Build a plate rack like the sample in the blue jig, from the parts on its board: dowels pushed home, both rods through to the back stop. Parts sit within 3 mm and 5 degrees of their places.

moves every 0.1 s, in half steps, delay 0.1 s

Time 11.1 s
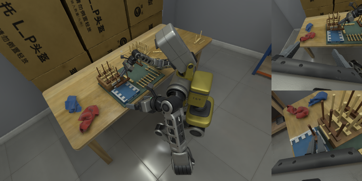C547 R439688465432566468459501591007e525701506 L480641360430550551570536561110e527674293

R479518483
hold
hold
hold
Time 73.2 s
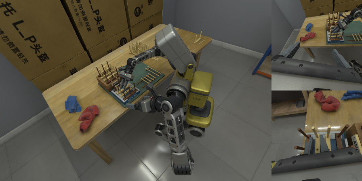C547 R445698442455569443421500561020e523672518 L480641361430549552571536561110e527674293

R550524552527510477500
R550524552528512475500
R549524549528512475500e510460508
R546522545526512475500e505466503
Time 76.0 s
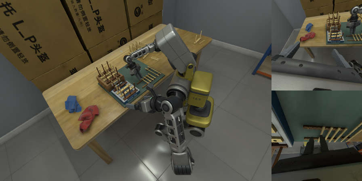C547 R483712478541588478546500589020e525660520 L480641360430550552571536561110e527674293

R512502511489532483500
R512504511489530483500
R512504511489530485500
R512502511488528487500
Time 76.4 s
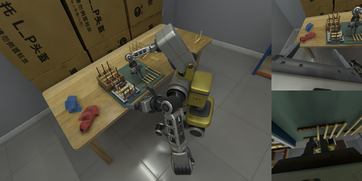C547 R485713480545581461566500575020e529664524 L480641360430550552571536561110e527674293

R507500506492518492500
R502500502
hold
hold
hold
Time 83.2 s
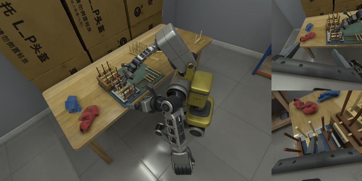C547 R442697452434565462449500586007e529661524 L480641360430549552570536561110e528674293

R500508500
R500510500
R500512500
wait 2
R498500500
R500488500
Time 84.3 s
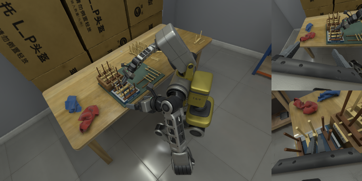C547 R442697452435565462449500586007e529660524 L480641360430550551570536561110e527674293

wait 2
R500500500
hold
R500502500
R500510500
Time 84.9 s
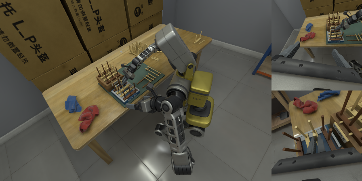C547 R442698452435565462449500586007e529661524 L480641360430550551571536561110e527674293

R500516500
R500524498502500498500
R498526498
R498520500
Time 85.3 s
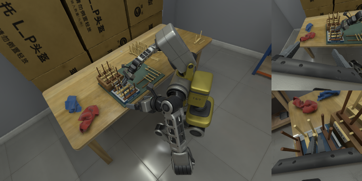C547 R442700452434565462449499586007e529662524 L480641360430549551570536561110e528674293

R498520500
hold
hold
R500510500500502498500
R500504500498502500513
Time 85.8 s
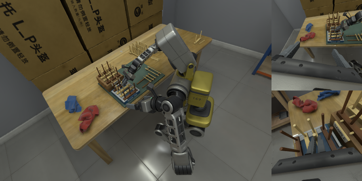C547 R442700452434565462449499586007e529662524 L480641360430549551570536561110e528674293

R500502500498500500500
hold
R500498500
hold
hold
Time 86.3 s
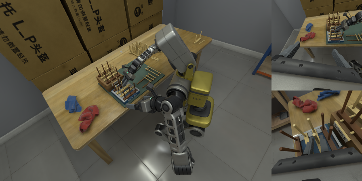C547 R442700452434565462449499586020e529663524 L480641360430550551570536561110e527674293

R516482510503504497500
R530468521506510491500
R534478524507516485500
R530500523511520478500e499462494
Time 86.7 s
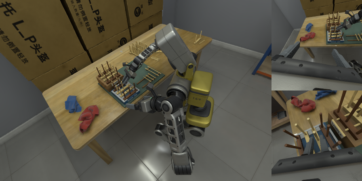C547 R447696455435568467454499589020e531660526 L480641360430549552571536561110e527674293

R528510522512522474500
R528512520510524473500
R528514520508524473500
R526512522508524473500
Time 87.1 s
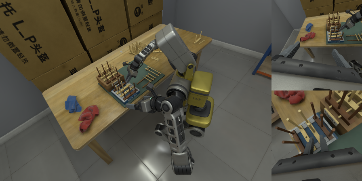C547 R453698460445582483469500595020e531653524 L480641360430550551570536561110e527674293

R528512522507524475500
R528512520506522475500
R528514520504522472500
R528512520504524472500
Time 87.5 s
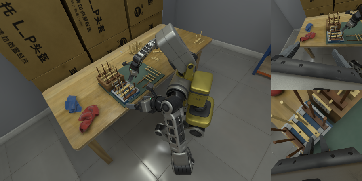C547 R459701464460592495487500599020e529650522 L480641360430550551571536561110e527674293

R528512520502524474500
R528512520500524473500
R528512520500522471500
R529512519498522471500
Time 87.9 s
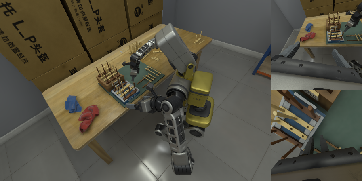C547 R465703469479598501505500600020e527649520 L480641360430550551571536561110e527674293

R529512519498524473500
R528512520495524474500
R528512520493524474500
R528512520493522474500
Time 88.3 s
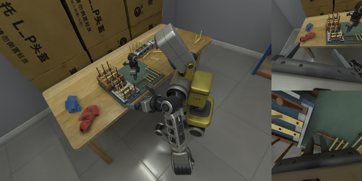C547 R472706473500600500522500597020e527650519 L480641360430550551571536561110e527674293

R529510519493522474500
R527510518491524474500
R527510518491524476500
R529512519489522475500
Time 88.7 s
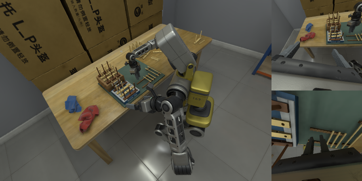C547 R478708477519598492539500592020e527652521 L480641360430550552571536561110e527674293

R529510519487522475500
R527510518487524477500
R527510518487524477500
R529510519484524478500
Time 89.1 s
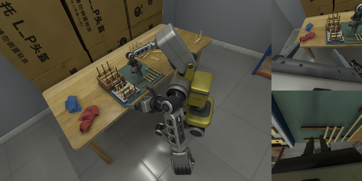C547 R484710481533592478555500584020e530657524 L480641360430550552571536561110e527674293

R527510518484524478500
R527510518484522480500
R525510516484522480500
R523508515483520482500
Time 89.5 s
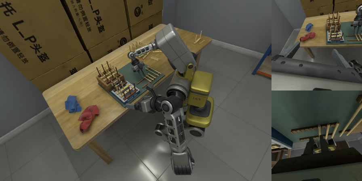C547 R490713485542582461569500573020e535661528 L480641360430550552571536561110e527674293

R514504509490512490500
hold
hold
hold
hold
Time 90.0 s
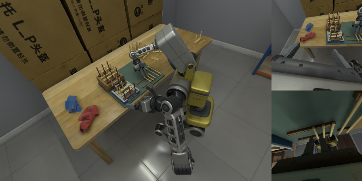C547 R492713486543577452574500567020e538664531 L480641360430550551571536561110e527674293

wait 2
R503514497
R506528491
R508534490
R508532492500498500500
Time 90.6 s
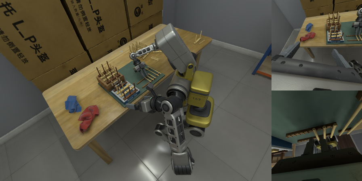C547 R493716485543577453574500567020e538666531 L480641360430550551571536561110e527674293

R505520495
hold
hold
R500500500500500500480
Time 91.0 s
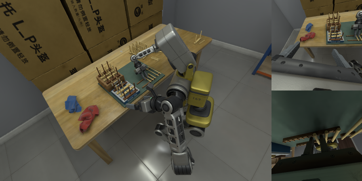C547 R494721484544577453573500568020e538668531 L480641360430550551571536561110e527674293

hold
hold
hold
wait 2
R494472501503496505500e498474498
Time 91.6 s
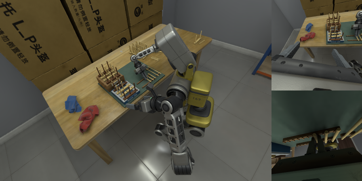C547 R494721484544577453573500568007e538668531 L480641360430550551571536561110e527674293

R490448500508492508500e491460494
R485452495514484513500
R484470488517478518500
R485478486518476522500
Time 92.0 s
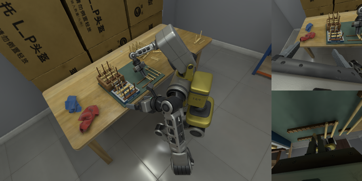C547 R491712484542583463567500574007e536662530 L480641360430550552571536561110e527674293

R485482484518476522500
R483484484516478522500
R483482484513478523500
R485482484513476525500
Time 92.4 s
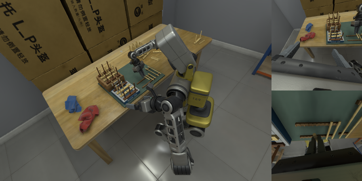C547 R488708480532593480553500585007e533655527 L480641360430550551571536561110e527674293

R485484484513476525500
R483484484511476525500
R483482484511476527500
R483482484509476526500
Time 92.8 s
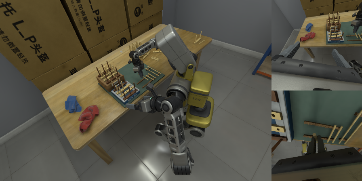C547 R484705477516599494537500593007e533651525 L480641360430550551571536561110e527674293

R483482484509476526500
R483484484507478526500
R483482482504478528500
R483484482504476528500
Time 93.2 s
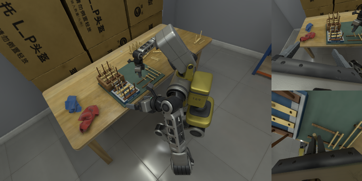C547 R481701473496600501520500598007e533647524 L480641360430550551571536561110e527674293

R481484482502476527500
R480484481500474527500
R480484479500474527500
R478486479498474526500
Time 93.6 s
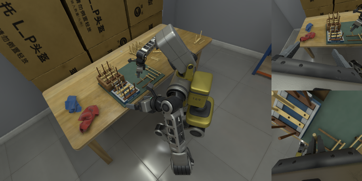C547 R477697469475597500500500600007e535646525 L480641360430550551571536561110e527674293

R476488476497474524500
R476488476497472524500
R475488476497472524500
R473490474495472521500
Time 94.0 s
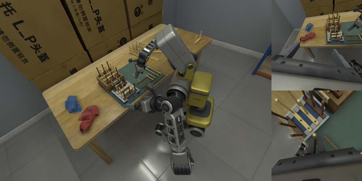C547 R471694464458591492480500598007e536647527 L480641360430550552571536561110e527674293

R471492471493470521500e503512507
R470494471492468519500
R470496471492468517500
R468498470490468516500
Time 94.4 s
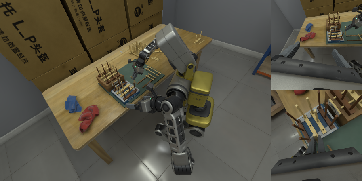C547 R465693458449583477458500591007e536650528 L480641360430549551570536561110e527674293

R468498468490468516500
R468498468491468514500
R468496467489468514500
R468496467487468514500
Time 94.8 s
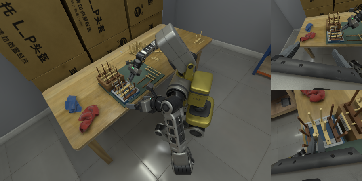C547 R458692451448575459437500578007e534657528 L480641360430550551570536561110e527674293

R470498469487468514500
R471508471489472512500
R475518476492480508500
R485516486495488505500
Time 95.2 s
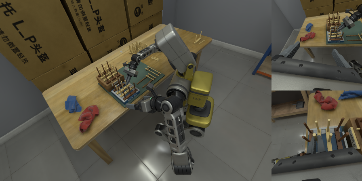C547 R452693444453566442422499562007e531664525 L480641360430550551570536561110e527674293

R495506495
hold
hold
hold
hold
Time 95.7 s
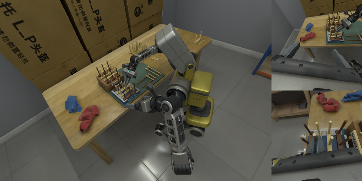C547 R450694443454565439420499560007e529668524 L480641360430550551571536561110e527674293

hold
R500506500
R500512500502500498500
R500512500
R500510500
R500510500
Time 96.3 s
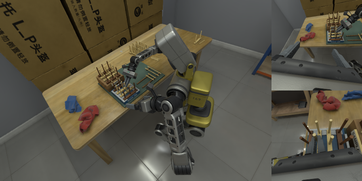C547 R450696443455566440420499560007e529668524 L480641360430550551571536561110e527674293

R500510500
hold
R500506500
hold
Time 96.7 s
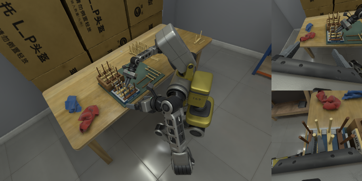C547 R450698443455566440420499560007e529669524 L480641360430549551570536561110e527674293

hold
R500510500
R500518500
R500524500
R498526500502500498500
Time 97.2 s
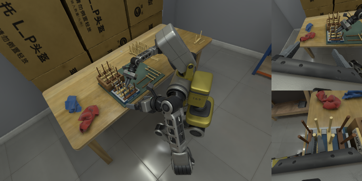C547 R450699443454565440420499560007e529670524 L480641360430549551570536561110e527674293

R498520498
hold
hold
R500510500500500498500
R500504502498500500513
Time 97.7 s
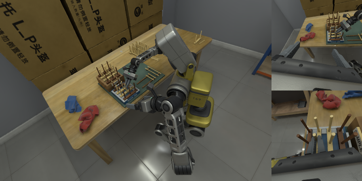C547 R450700443454565440420499560007e529670524 L480641360430549552570536561110e527674293

R500502500
R500502500
hold
hold
hold
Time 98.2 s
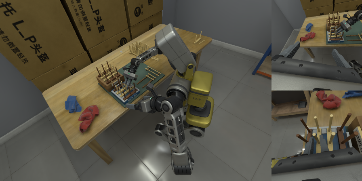C547 R450700443454565439420499560020e529671524 L480641360430550551570536561110e527674293

R511478515505506497500e510472510
R522462529508512493500e521452517
R528470533513518488500e517452514
R525492528518524485500
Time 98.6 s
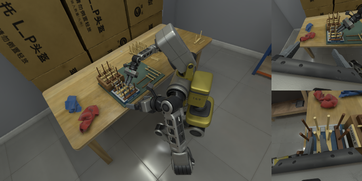C547 R454695447453568445424500565020e532665526 L480641360430549552570536561110e527674293

R523500525518528481500
R525502528516528481500
R525502528517528479500
R523502525515528479500
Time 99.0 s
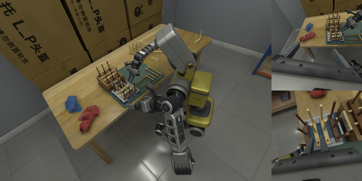C547 R459695453454581464438500579020e533657527 L480641360430549551570536561110e527674293

R524502524515528479500
R525504526513528478500
R525506526511528478500
R525508526509528475500
